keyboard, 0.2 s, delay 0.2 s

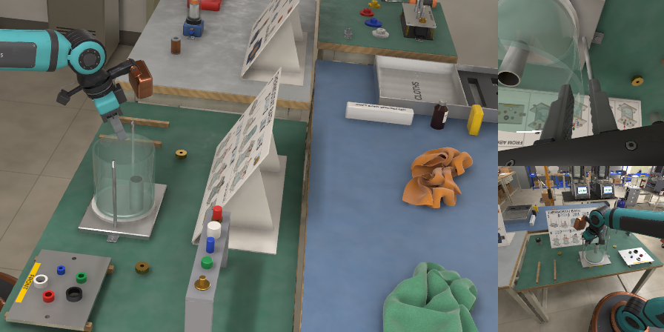R -233 906 1516, 33 94 12, -35 0 94, 18. Camera 1841, 4 54 84, 100 -7 0

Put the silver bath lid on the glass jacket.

> a8 r14 s40 e3
